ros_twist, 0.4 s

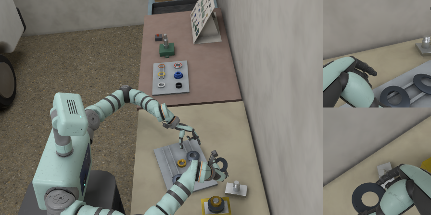R 679 5 164, 10 91 -41, 61 -38 -70, 39, tips 13 4 105, 13 73 105, 6 38 52. L 555 212 75, 15 -56 -82, -97 -23 -2, 50, tips 13 4 104, 12 -82 105, 5 -36 62. Base. Camera 631 -979 1383, -11 74 -66, 99 5 -12

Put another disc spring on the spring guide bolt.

right_twist: {linear: {x: 0.056, y: -0.009, z: -0.054}, angular: {x: -0.62, y: -0.35, z: 0.01}}
right_gripper: {position: 0.024}
right_thumb: {thumb_x: 0.000, thumb_y: 0.000, thumb_z: 0.000}
right_index: {index_x: 0.000, index_y: 0.000, index_z: 0.000}
right_middle: {middle_x: 0.000, middle_y: 0.000, middle_z: 0.000}
left_twist: {linear: {x: 0.000, y: 0.000, z: 0.000}, angular: {x: 0.00, y: 0.00, z: 0.00}}
left_gripper: {position: 0.050}
left_thumb: {thumb_x: 0.000, thumb_y: 0.000, thumb_z: 0.000}
left_index: {index_x: 0.000, index_y: 0.000, index_z: 0.000}
left_middle: {middle_x: 0.000, middle_y: 0.000, middle_z: 0.000}
cmd_vel: {linear: {x: 0.000, y: 0.000}, angular: {z: 0.000}}
